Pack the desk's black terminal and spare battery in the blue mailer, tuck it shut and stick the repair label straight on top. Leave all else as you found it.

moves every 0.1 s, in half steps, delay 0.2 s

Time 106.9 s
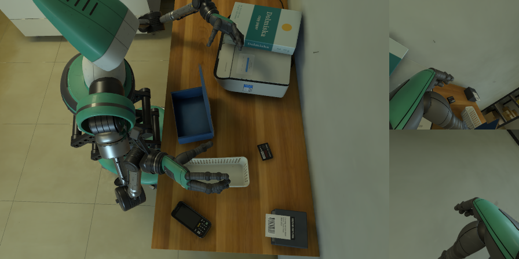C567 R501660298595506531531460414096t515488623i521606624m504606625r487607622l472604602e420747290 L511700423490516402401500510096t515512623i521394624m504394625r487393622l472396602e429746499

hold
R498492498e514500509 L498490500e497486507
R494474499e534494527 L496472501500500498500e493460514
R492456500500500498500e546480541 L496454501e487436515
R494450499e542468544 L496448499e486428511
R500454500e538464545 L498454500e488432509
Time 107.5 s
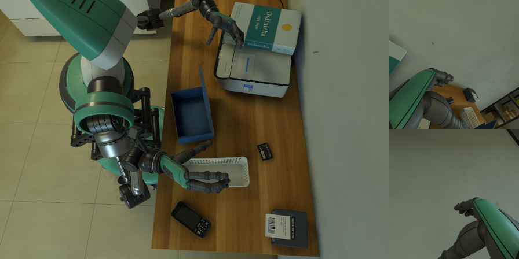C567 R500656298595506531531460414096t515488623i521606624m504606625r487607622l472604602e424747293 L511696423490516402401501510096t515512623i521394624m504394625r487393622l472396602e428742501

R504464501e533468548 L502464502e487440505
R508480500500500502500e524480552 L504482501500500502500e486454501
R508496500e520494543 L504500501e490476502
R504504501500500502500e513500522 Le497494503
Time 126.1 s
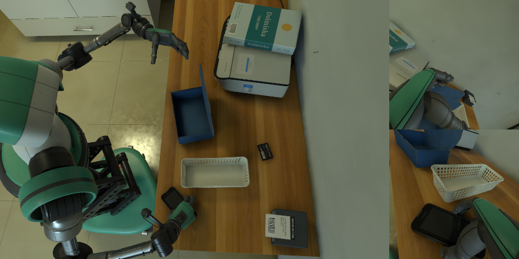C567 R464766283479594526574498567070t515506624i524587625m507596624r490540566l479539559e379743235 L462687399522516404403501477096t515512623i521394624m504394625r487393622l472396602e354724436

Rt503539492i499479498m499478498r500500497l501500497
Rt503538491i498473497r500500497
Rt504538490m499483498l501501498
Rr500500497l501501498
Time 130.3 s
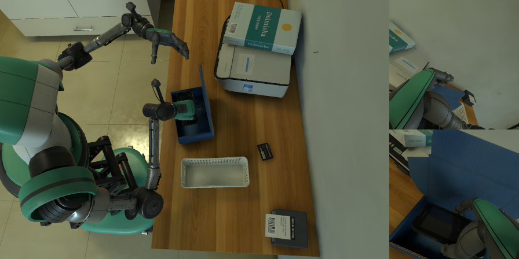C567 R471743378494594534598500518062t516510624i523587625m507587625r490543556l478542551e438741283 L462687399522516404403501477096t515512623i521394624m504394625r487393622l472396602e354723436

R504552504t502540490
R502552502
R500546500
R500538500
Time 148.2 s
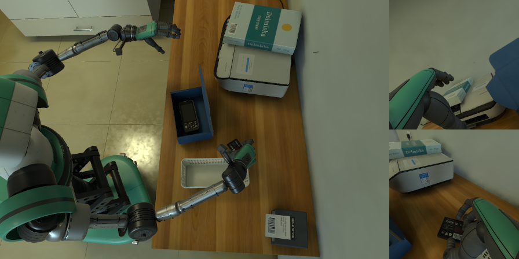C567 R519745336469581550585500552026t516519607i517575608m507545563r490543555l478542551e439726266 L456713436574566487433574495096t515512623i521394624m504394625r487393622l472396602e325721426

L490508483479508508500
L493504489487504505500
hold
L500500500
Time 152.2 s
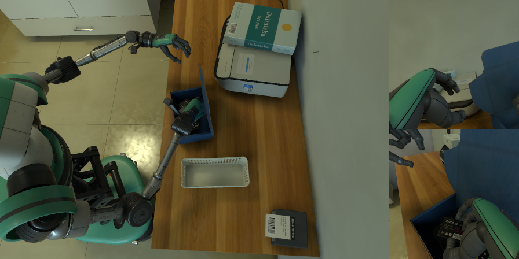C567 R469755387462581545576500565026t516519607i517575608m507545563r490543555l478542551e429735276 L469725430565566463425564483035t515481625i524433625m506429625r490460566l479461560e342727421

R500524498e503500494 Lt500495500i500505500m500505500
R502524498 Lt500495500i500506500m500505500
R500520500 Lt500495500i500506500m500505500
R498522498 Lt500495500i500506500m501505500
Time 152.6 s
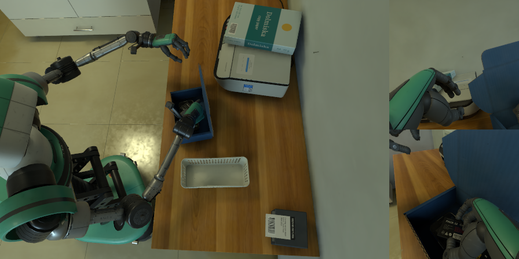C567 R470762387462581545576500565026t516519607i517575608m507545563r490543555l478542551e430735275 L469725429565566463425564483022t515475625i524439626m506435625r490460566l479461560e342727421

R498524498 Lt500495500i500506500m501505500
Lt500494500i500506500m500505500
Lt500494500m500505500
Lt500494500m500505500
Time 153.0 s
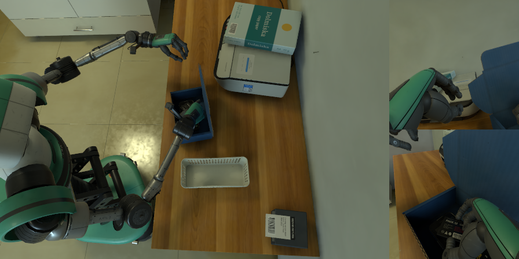C567 R470762387463581545576498565026t517519606i517575608m507545563r490543555l478542551e430735275 L469724429565566463425564484009t515469625i524447626m507442625r490460566l479461560e342727421

Lt499494500m500505500
Lt499494500
Lt500497499i500501499m500502499
L504500504t501489496i498505498m499506497r500500499l500499498
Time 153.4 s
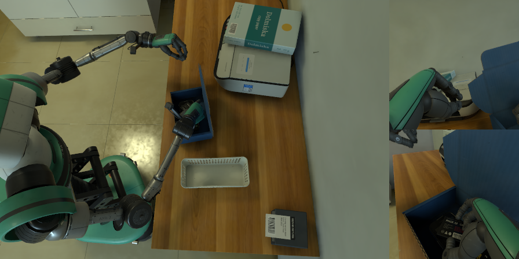C567 R470762387463581545576498566026t517519606i517575608m507545563r490543555l478542551e430735275 L469725429565566463425564484000t515461625i524450626m506448626r490460566l479461560e342727421

Lt503475488i496512494m499512493r500500497l501500497
L504502502t504473487i496513494m499513493l501499497
Lt502482493i498508496m498508496r500500497l501499497
Lt501492497i500504499m498503499r500500497
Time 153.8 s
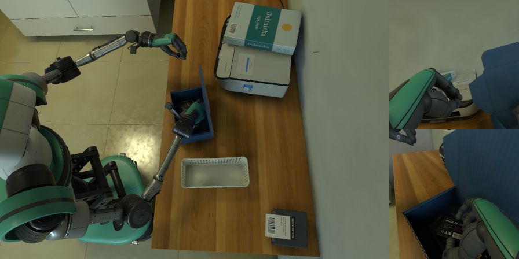C567 R470762387463581545576498565026t517519606i517575608m507545563r490543555l478542551e430735275 L469724430565566463425564484000t515457623i523451625m508451624r490460564l479461558e342727421

L510504501500500498500t501500500i501500500m501499501r500500497l500500498
L528516497503498494500r500500497l500500498
L549526493503494490500t500499499r500499498l500499498
L557532490505492488500t500498499i500499500l500499499
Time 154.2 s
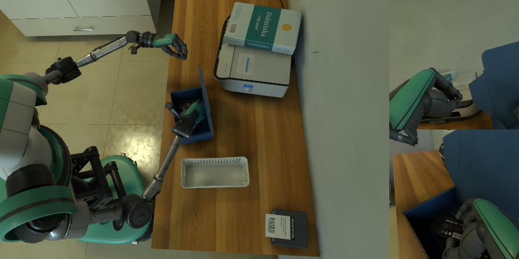C567 R470762387463581545576498565026t517519606i517575608m507545563r490543555l478542551e430735275 L470725430566566463426565484000t515458624i524451625m506450625r490460560l479460555e343727420

L559534490505492488500r500499501l500500501
L563538491503494490500m500501499
L562538486503496494500
L546532485
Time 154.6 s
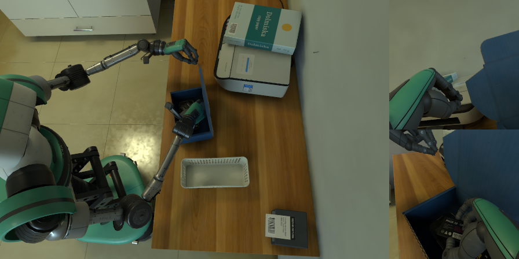C567 R470762387463581545576498565026t517519606i517575608m507545563r490543555l478542551e430735275 L482731428573561469433572482000t514460624i523452625m506450625r490459560l478459554e352732414

L526520485
L506510479
L495504471
L483502470e467512509
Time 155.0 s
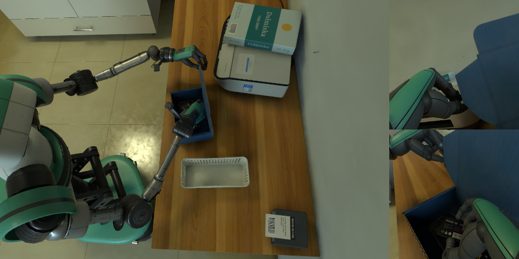C567 R470762387463581545576498565026t517519606i517575608m507545563r490543555l478542551e430735275 L491737424574560470434573482000t514460624i523452625m506451625r490458560l478460555e362733407

L473502469t501495498i500502499m500502499e456512514
L462502460t504479491i497510496m499509495e446512516
L459502447t506465481i494516492m498516490r500500499l501500499e442508516
L464500440498502502500t507461476i493517490m498518488r500499498l500499498
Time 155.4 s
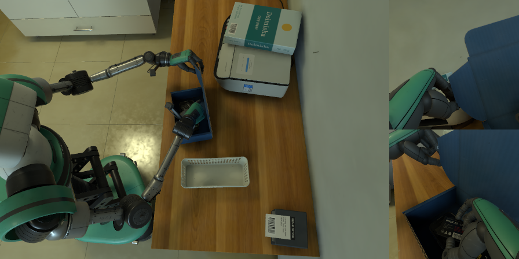C567 R470762387464582545576498565026t518519606i517575608m507545563r490543555l478542551e430735275 L485737419575560471434573482000t513460624i523454624m506451624r490458560l478460555e355735409

L476498437498502504500t507463477i494514491r500499497
L496496437496502504500t507465479i495513492m498517489l500499498
L518498440r499499498
L539500452498502502500l500500499
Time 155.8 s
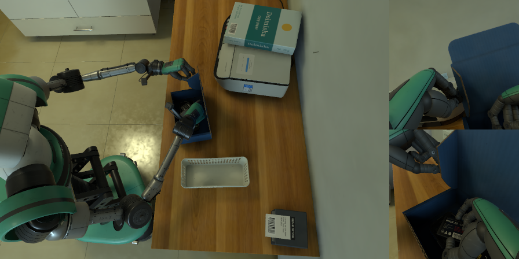C567 R470762387464581545576498565026t518519606i517575608m507545563r490543555l478542551e430735275 L479737406573561470433572482000t514454622i523455623m506452624r490458558l478459553e345736412

L549502471l500500499
L547502489i495515491r500500499
L538502500500500502500t506468480i496515492m498517489
Lt504475485i497511494m498512492r500499498l500499498
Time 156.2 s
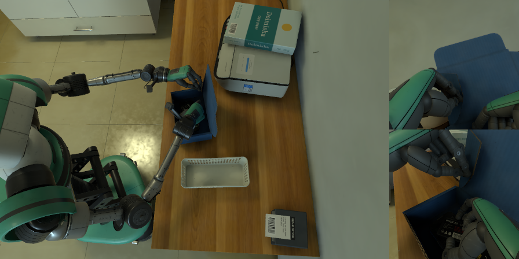C567 R470762387464581545576498565026t518519606i517575608m507545563r490543555l478542551e430735275 L486736398573561468432571481000t514453622i523454624m506452624r489457556l478458551e351738408

L498500504t502483490i499507497m498508495r500499498
L465498506t501491495i502505498m498504498r500499498l500499498
Rt499504499i500495498 L446498516500500504500t501500499i504501500m500501500r500499498l500499498
Rt500501500i500499500 L451494531497504512500t500506501i501496502m502497502r500499500l501500500
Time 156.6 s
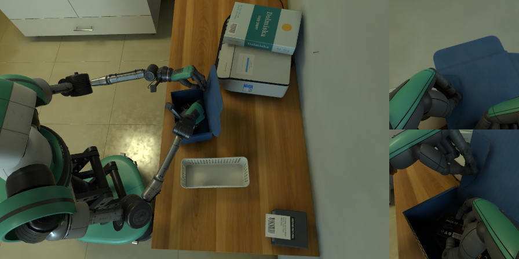C567 R470762387464581545576498565026t518519606i517575608m507545563r490543555l478542551e430735275 L488736398572561468432571481000t513452621i523452625m502452624r490456554l477457549e355737407

R496518500t500499500i500501500 L465492545494506521500r500501503l501502503
R496506500t499498500i500502500 L477492550491508529500t499504501r500502504l501502504
R496492500t499497501i500503500 L480490542491508531500r500502504l501502504
R496482500t500497502i500503500 L469488525493508531500r500501503l501501503
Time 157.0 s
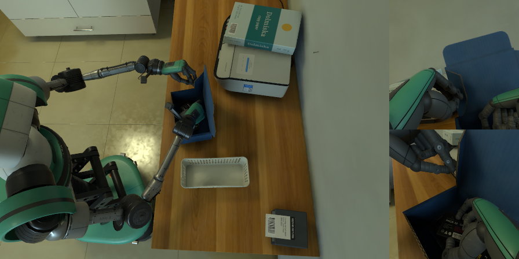C567 R470762387463582545576498565026t518519606i516575608m507545563r490543555l478542551e430735275 L478735405564568464424562481000t514455621i525449626m504450625r490457556l478458550e347735412

R498468498502502500500t499495506i499506505m500499503r500499502l500499501 L457488506495508528500
R499446492502506498500t499496504m500500506r500498506l501498504 L451494489498506518500i500501500r500500502
R498428484503510494500i499502503m500500506r500499504l501499503 L450504475501502510500t500491497i498506498m500505498l500500501
R495416471503516488500t499499500m500500506r500497504l501499505 L455518447503502510500t502476488i495514493m500513492
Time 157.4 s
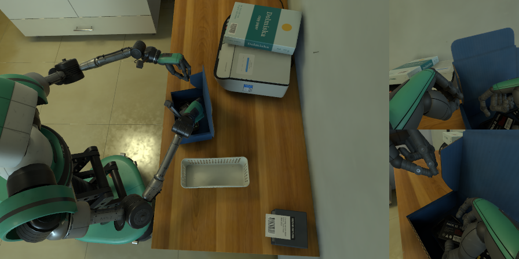C567 R470757387463581545576499564034t516514611i516581611m507544565r490542556l478541552e430735275 L470733409547578458412544484000t514457621i525449626m504449626r490458559l479460554e346728419

R493418455504520482500m500499505r500499505l500500503 L462526424503502512500m500513492r500499497l500499498
R493428437504522482500l500500503 L471530409503504514500t500487493i497506497m497508495
R492442423506524483500m500500502r500501503 L491530415503504514500t498495497i498500500m495503498
R493458413506524483500 L534530441505504515500t498505501i499497502m497499501r500499498l500499498
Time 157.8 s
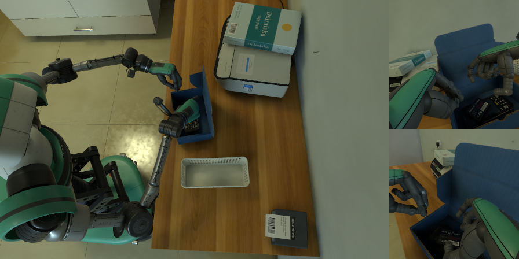C567 R469740379478583551583489554036t515512611i515582613m507543573r490539563l478540557e431735268 L461737396540582459408537485000t516453621i526454624m509450625r490458559l478459553e338729420

R496468407504522482500r500500501l500499501e480508418 L567536471505502515500i500497501
R504474406504522482500r500500501e479504415 L563556491503502512500r500501500l501500501
R512478407504522480500e472500419 L540570498503502510500r500501502l501501502
R522480410504522480500l501500501e470496424 L518558502t499502501r500501503l501501503
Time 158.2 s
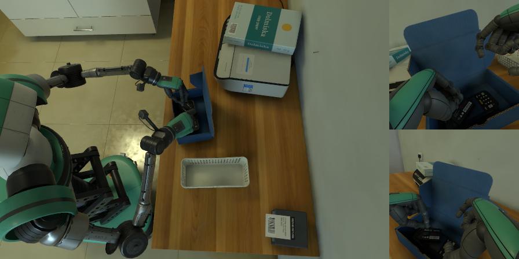C567 R469731361499582557589475538036t515512611i515582613m507544574r490540565l478540558e428737253 L469745385530587460405527488000t514456621i525450625m504449626r490457556l478458551e348731416

R531480413504522482500e471492431 L504538500t499500500i499502500m500501499l500501502
R536484423504520484500l501500501e474492441 L500534500t501484493i497509496m500509495r500501502
R533488437503518486500e477492453 L500532502t503472485i495515493m499515491r499500500
R523492456503512490500 L498538502t502482491i496509496m500510495r499499497l500499498
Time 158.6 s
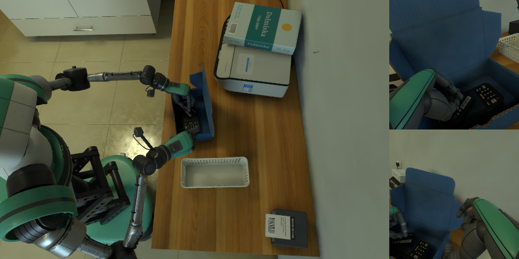C567 R475726342519579559590462521036t515512611i515582613m507544574r490540566l479540559e422737236 L472755385527588460404525489000t513457621i525451625m504449625r490458559l478459554e353733412

R515496475501508494500 L496540502t500492496i501505498m499505499r500499497
Lt500500499i505503499m499501501l500499498
R506504501 Lt499507502i502498501m502497504r500499498l500499498
Lt499506501r500500499l501500500
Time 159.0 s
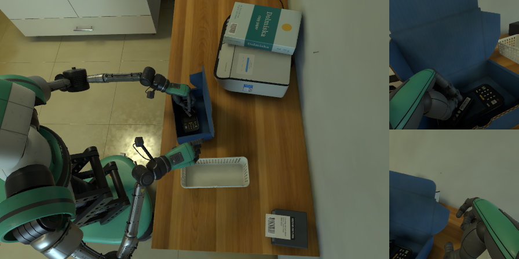C567 R479724333529576558589456513036t515512611i515582613m507544574r490540566l479539560e418735228 L473756385529587461404527489000t513453619i524453624m503451622r490458557l478459552e353734411

Lr500501501l501501501
Lm499496504r500501503l501501502
Ll500501502
R506502505 Lt498503501r500500502l500501502
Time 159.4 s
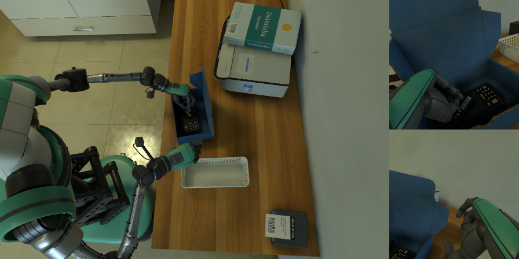C567 R479724333529576558589456513036t515512611i515582613m507544574r490540566l479539560e418735228 L473756385529587461404527489000t514457620i525450626m504451622r490458557l479459552e353734411

R508504505
R508504505 Li499501500
hold
hold
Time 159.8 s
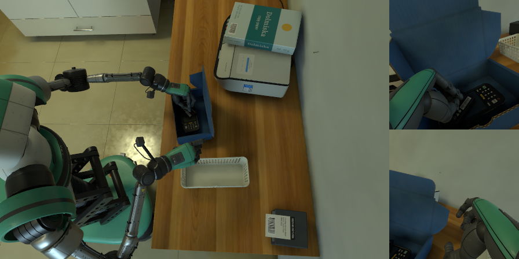C567 R480725333529576558589456513036t515512611i515582613m507544574r490540566l479539560e418735229 L473756385529587461404527489000t514457620i525450626m504451622r490458560l478460554e353734411

hold
Rt500498503i500503504m499500504 Li500501500r500500501
Rt502492509i502510510m499503520
Rt502485512i505518511m498524542
Rt498481508i506517506m500547543 Li499501500m499495505
Rt501486502i506511501m501550527
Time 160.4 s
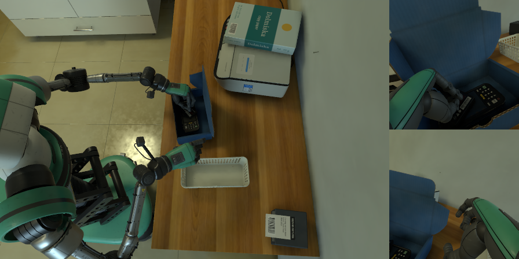C567 R480725333529576558589456513042t516509616i515587619m506543582r490540566l479539560e418735229 L473756385529587461404527489000t514457620i524451625m504451622r490458561l478460554e353734411

Rt499493500i504505500m502539508 Lt499503500
Rt499496499m501520501
hold
hold
